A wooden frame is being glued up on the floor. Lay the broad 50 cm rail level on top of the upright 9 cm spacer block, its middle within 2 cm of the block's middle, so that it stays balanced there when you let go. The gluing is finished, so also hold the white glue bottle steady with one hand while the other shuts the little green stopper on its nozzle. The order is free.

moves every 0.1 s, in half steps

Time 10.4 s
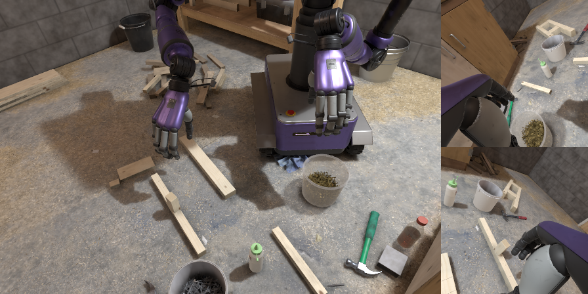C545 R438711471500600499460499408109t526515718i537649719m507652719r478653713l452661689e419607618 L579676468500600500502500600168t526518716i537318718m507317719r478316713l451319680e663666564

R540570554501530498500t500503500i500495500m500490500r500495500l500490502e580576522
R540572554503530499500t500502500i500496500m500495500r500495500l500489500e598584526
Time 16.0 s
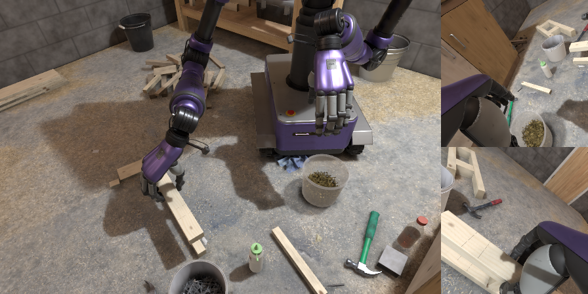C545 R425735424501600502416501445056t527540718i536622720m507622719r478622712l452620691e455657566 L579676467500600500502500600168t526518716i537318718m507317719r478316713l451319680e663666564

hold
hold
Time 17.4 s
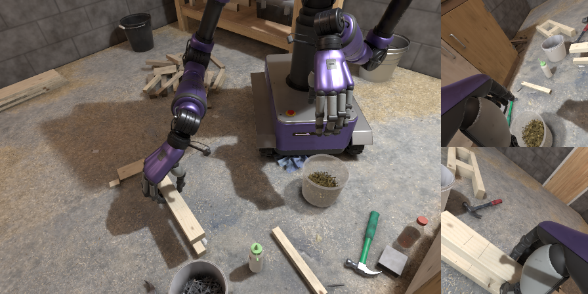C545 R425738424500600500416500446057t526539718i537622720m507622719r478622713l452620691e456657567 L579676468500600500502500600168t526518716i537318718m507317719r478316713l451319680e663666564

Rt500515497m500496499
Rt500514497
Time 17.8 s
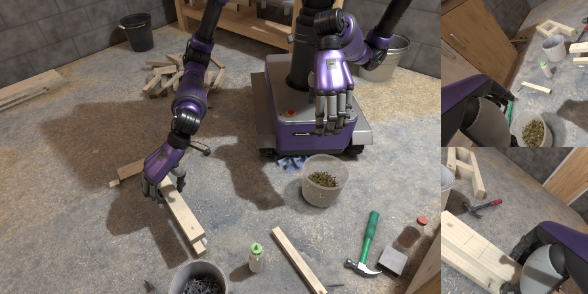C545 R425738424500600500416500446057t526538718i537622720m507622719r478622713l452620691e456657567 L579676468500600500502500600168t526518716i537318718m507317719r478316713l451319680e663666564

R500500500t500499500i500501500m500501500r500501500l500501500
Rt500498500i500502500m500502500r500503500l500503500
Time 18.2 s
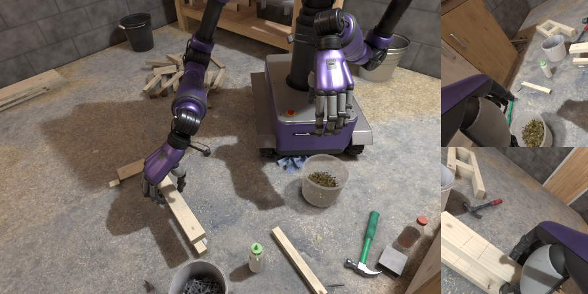C545 R425738424500600500416500446064t526535718i537625720m507625719r478625713l452623691e456657567 L579676468500600500502500600168t526518716i537318718m507317719r478316713l451319680e663666564

Rt500490500i500512500m500512500r500513500l500517500
Rt500489499
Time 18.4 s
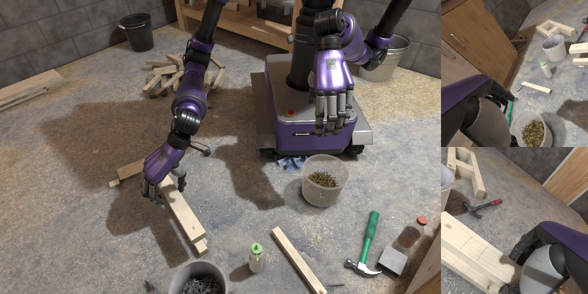C545 R425738424500600500416500446076t526529718i537632720m507632719r478633713l452633691e456657567 L579676468500600500502500600168t526518716i537318718m507317719r478316713l451319680e663666564

Rt500491499l500512500
Rt500499500
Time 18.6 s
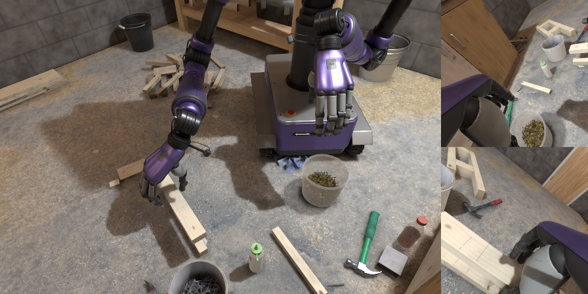C545 R425738424500600500416500446086t526524717i537636720m507636719r478637713l452639691e456657567 L579676468500600500502500600168t526518716i537318718m507317719r478316713l451319680e663666564

Rt500503500
hold
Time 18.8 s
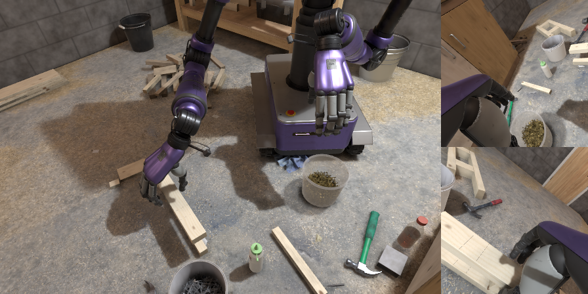C545 R425738424500600500416500446084t526525718i537636720m507636719r478637713l451640691e456657567 L579676468500600500502500600168t526518716i537318718m507317719r478316713l451319680e663666564

R502494501t500501500i500501500m500501500l500502500 L499500497
R502474501e492498490 L491506480500504500500e511506455
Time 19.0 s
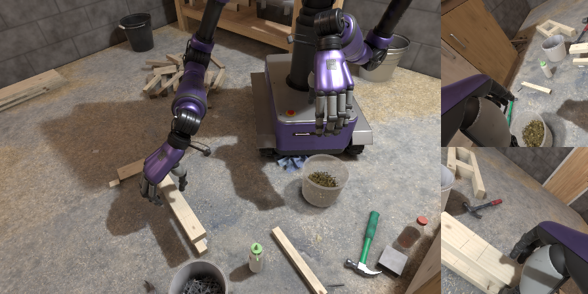C545 R426737424500600500416500446083t526527717i537636720m507637719r478637713l451641691e456657567 L579676467500600500503500600168t526519716i537318718m507317719r478316713l451319680e663666564

R500450500e486496489 L484512460497508501500e526510413
R504428498498500499500e487494487 L480516439497512501500e544508377
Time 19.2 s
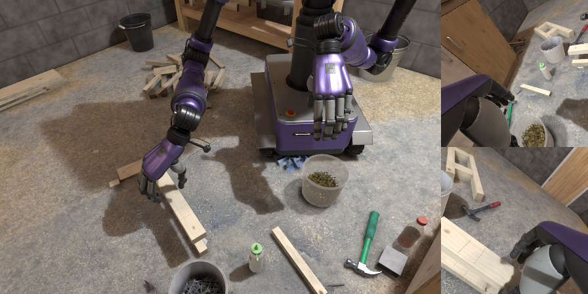C545 R425731424499600499416499446084t526526718i537637720m507637719r478637713l451642691e455657568 L577678462500600499506501600168t526519716i537318718m507317719r478316713l451319680e666667556

R510416495498500496500e489496484 L475520429499516502500e553500357
R533422485492502493500e505504484 L472522415499518502500e542492371
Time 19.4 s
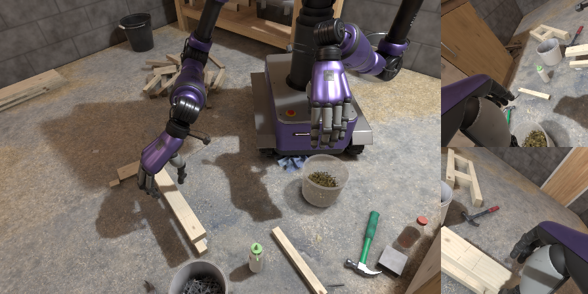C545 R427722423500600497416499446084t526526718i537637720m507637719r478638713l451642691e454656568 L574681453501600499513501599168t526519716i537318718m507317719r478316713l451319680e671667541

R558440474484504488500e529514487 L468526409498518503500e525490408
R582470465478504487500e552524494 L466526405497518505500e516490430
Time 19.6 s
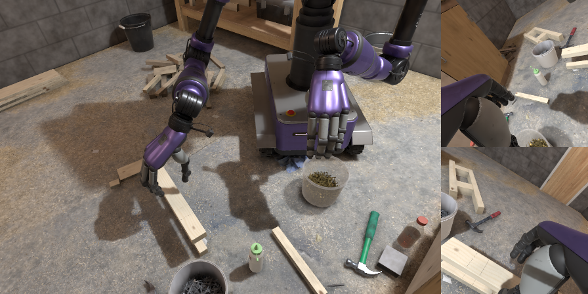C545 R434716419505599489415499448084t526527718i537637720m507637719r478638713l451642691e456657568 L571684444502600499520500598168t526519716i537318718m507317719r478316713l451319680e672666530

R592494460473504486500e566528500 L467526403496518507500e515490437
R597510455472506485500e577528504 L467526403493518508500e517488440
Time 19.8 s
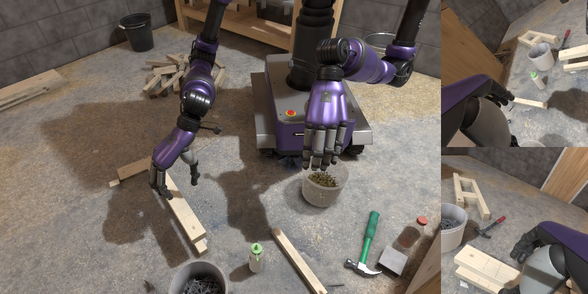C545 R442716415508598482414498449084t526527718i537637720m507637719r478638713l451642691e463660570 L568687436501600500525500597168t526519716i537318718m507317719r478316713l451319680e672664522

R596514457470506484500e582526507 L466526405490518508500e518486443
R596512457468506483500e584524508 L466524405490518508500
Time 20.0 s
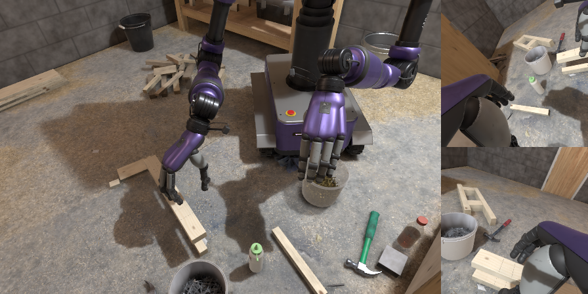C545 R455717408514594469413497451084t526527718i537637720m507637719r478638713l451642691e471662571 L563691423500600499534501594168t526519716i537318718m507317719r478316713l451319680e673662515

R597516458468506483500e572518508 L468526406490516508500
R597520458468506483500e547510507 L470526403490516508500
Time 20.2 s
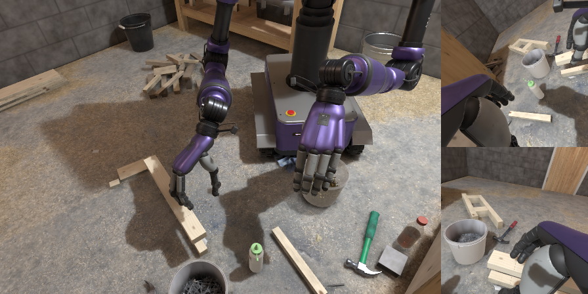C545 R466719403519589459411497454084t526527718i537637720m507637719r478638713l451642691e478664573 L560694412500600498541502591168t526519716i537318718m507317719r478316713l451319680e672660507

R596520457468506483500e522504502 L467524403490516508500
R592528460468506483500e505502496 L468524406490516508500
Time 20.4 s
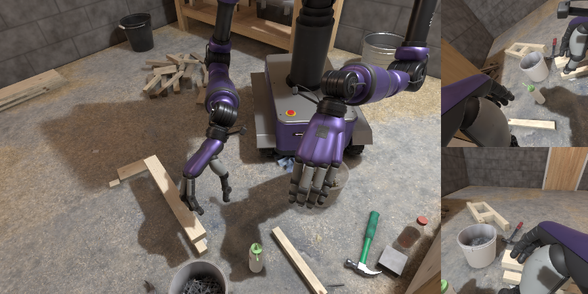C545 R476721397522583449410497456084t526527718i537637720m507637719r478638713l451642691e481665574 L556697402499600498547502588168t526519716i537318718m507317719r478316713l451319680e672656500

R588536462470504484500e515506490 L469524411490516508500e504474446
R582544465472504485500e523508486 L471524413489514510500e520462428
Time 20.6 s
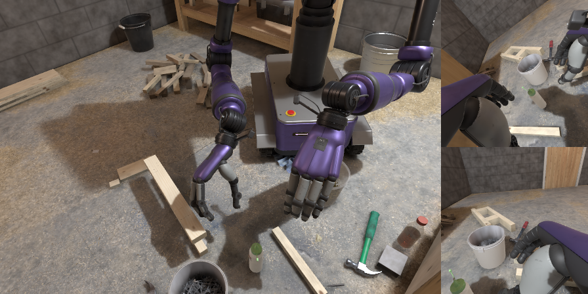C545 R482724394524578442410497458084t526527718i537637720m507637719r478638713l451642691e483665574 L553699395499600497552503585168t526519716i537318718m507317719r478316713l451319680e671653492

R582548465471504482500e523508477 L471522413489514510500e515456428
R575552464473504484500e524508468 L474522412490514508500e506454431
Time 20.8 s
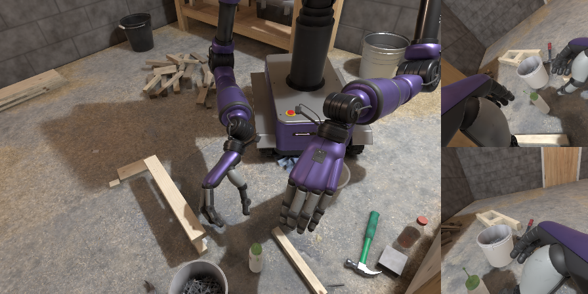C545 R493730388528567432409497460084t526527718i537637720m507637719r478638713l451642691e485666573 L549703383498600496559505581168t526519716i537318718m507317719r478316713l451319680e672647483

R568554461474504485500e527510455 L472522418492514509500e503450429
R558550458476506486500e547512449 L474520424492512509500e503444429
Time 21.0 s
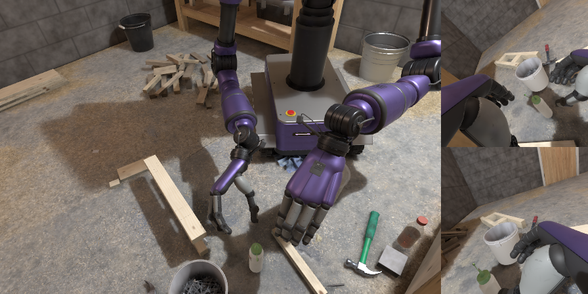C545 R500735383530559425408498461084t526526718i537637720m507637719r478638713l451642691e489667569 L546706374497600495564505577168t526519716i537318718m507317719r478316713l451319680e671640474

R543542460480504486500 L480514437492510509500e504448439
R530530466487502490500 L487508452492508509500e502458457
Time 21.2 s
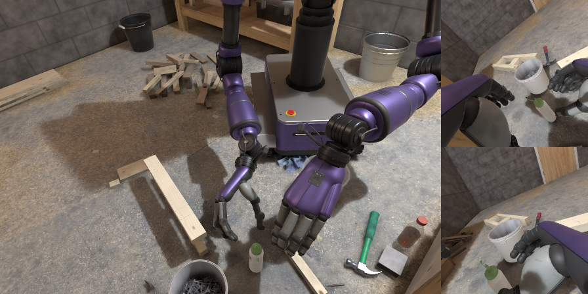C545 R504739378532551420408499462084t526527718i537637720m507637719r478638713l451642691e495668565 L543708368496600495567506574168t526519716i537318718m507317719r478316713l451319680e670633466

R513516482494504494500 L495500474e504482481
hold
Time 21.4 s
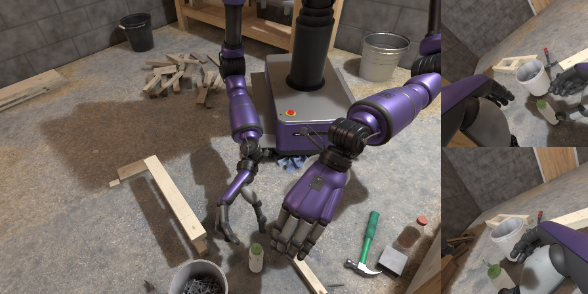C545 R505740377533549419407500463084t526526718i537637720m507637719r478638713l451642691e499668562 L543708366494600494568508573168t526519716i537318718m507317719r478316713l451319680e671630463

L501498503
hold
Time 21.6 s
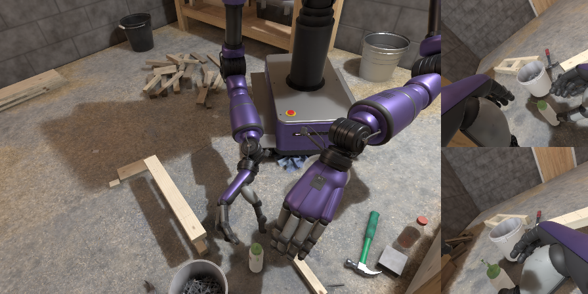C545 R505740377532550419407500463084t526526718i537637720m507637719r478638713l451642691e500668563 L543708365493599493567510574168t526519716i537318718m507317719r478316713l451319680e672631463

Lt501500500i500499500
Lt535478504i501488495m500493499r500498500
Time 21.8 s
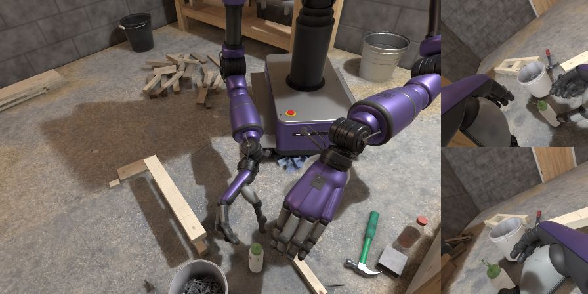C545 R505740377532550419407500463084t526526718i537637720m507637719r478638713l451642691e500668562 L543708365493599492567511574168t528518716i537318718m507317719r478316713l451319680e672631464

Lt587428491i505461480m500475495r498484495l498496498
Lt602377459i508443465m500449487r496471489l491486490
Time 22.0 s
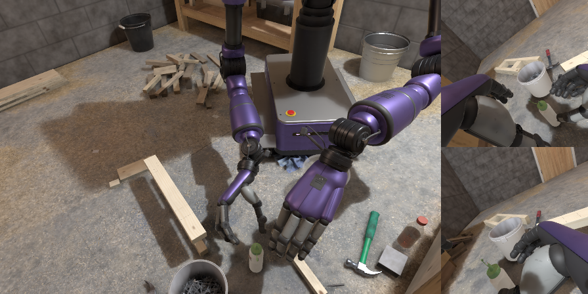C545 R505740377532550419407500463084t526526718i537637720m507637719r478638713l451642691e500668562 L543708365492599492567511574152t591476716i540295708m507300717r477306710l450318679e672631464

Lt558349426i509443456m501435472r493446470l484473478
Lt492370424i505468470m501453475r493452468l483472475
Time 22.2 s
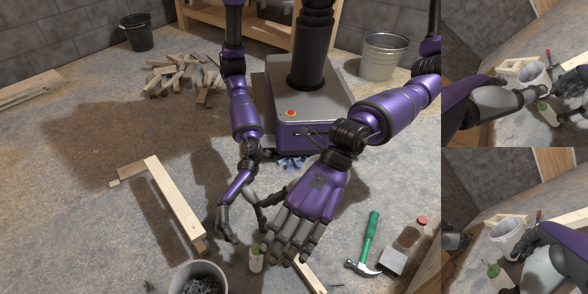C545 R505740377532550419407500463084t526526718i537637720m507637719r478638713l451642691e500668562 L543708365492599492566511574091t639373662i546257679m507254699r473271693l440303669e672632464

Lt464423453i502486485m501476482r496474481l488480480
Lt472471485i501497496m500490490r499493494l494491490
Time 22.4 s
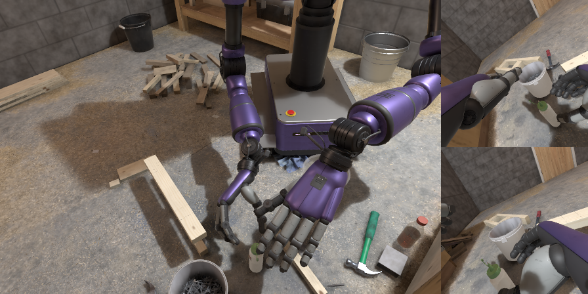C545 R505740377532550419407500463084t526526718i537637720m507637719r478638713l451642691e500668562 L543708365492599492567511574053t608325633i546249671m508241689r470255680l433293659e672631464

Lt489499505i501508508m500515511r500505505
Lt490514519i503522521m500601534r503557530l500516511
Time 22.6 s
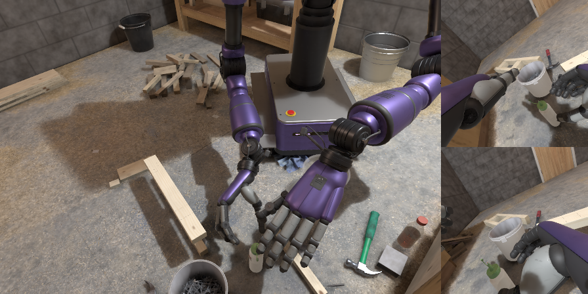C545 R505740377532550419407500463084t526526718i537637720m507637719r478638713l451642691e500668562 L543708365493599492567511574051t605324635i547252673m508242689r470256681l432292658e672631464

Lt478526527i503544534m501676489r509646512l512585526
Lt457532525i504540528m502661415r512669438l526637483
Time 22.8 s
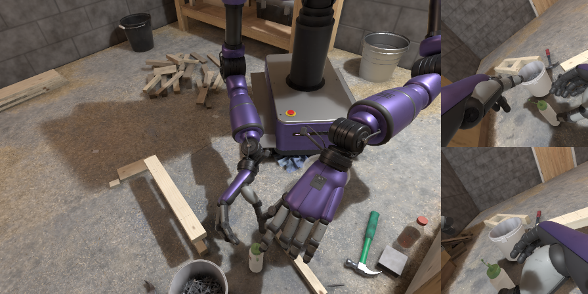C545 R505740377532550419407500463084t526526718i537637720m507637719r478638713l451642691e500668562 L543708366493600493567510574000t600349658i550283699m508387704r476365708l439348684e672631463

Lt456521513m502583394r509611394l526616430
Lt462507502i500515508m501515436r504534420l522552418
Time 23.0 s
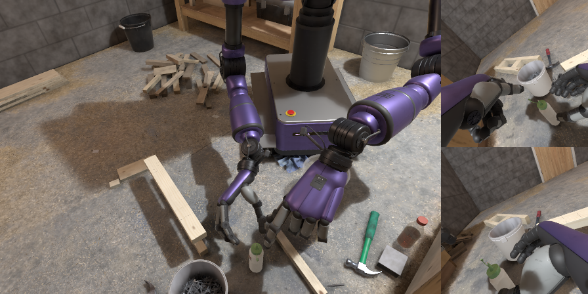C545 R505740377532550419407500463084t526526718i537637720m507637719r478638713l451642691e500668562 L543708366493600493567510574000t585356668i551297707m510431631r482436636l455429645e672631464

Lt473505499i500505503l509506456
Lt478505497i499506503m500499495r500500496l499499485
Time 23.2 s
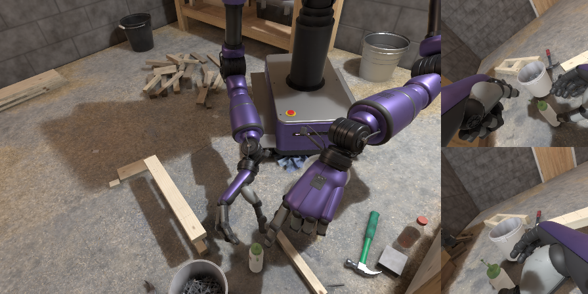C545 R505740377532550419407500463084t526526718i537637720m507637719r478638713l451642691e500668562 L543708365493599492567511574000t558342671i551303711m510430614r483437610l462435601e672631464

R502500497t500505500i500494500m500495500r500494499l500496500 L500502500t490510491i499505502r500498493l500500493
R508510484 L496506495t499514499e485488491
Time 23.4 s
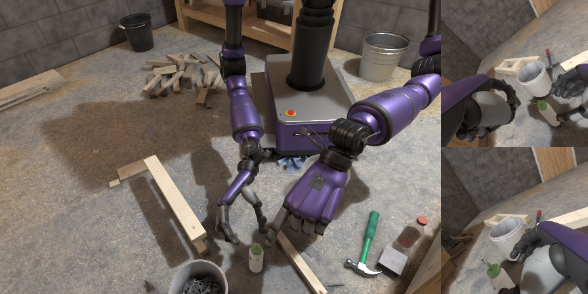C545 R506741376532550419407500463079t526529718i537634720m507635719r478634713l451640691e500668562 L543709365493599492567511574000t558359666i550307712m510429612r483435605l461435596e672631464

R513520466t500505500i500494500m500495500r500494500l500495500e493500442 L493514489t498507500l501500498e480478483
R518530450t500504500i500493500m500495500r500495500l500495500e487498420 L489522484r500499499e472470476
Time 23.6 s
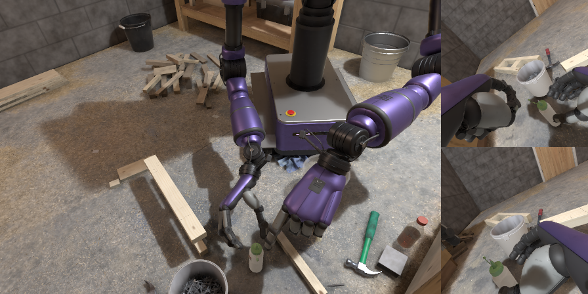C545 R507744372532549419407500463073t526531718i537630720m507632719r478631713l451637691e499668557 L542711364493599492567510574000t558362666i550308713m510429612r483435603l462435595e671629462

R520534444502500501500t500504500i500494500m500495500r500495500l501495500e501498412 L486528477e467464473
R520530451t500504500i500493500m500495500r500495500l501495500 L480532474e459456468
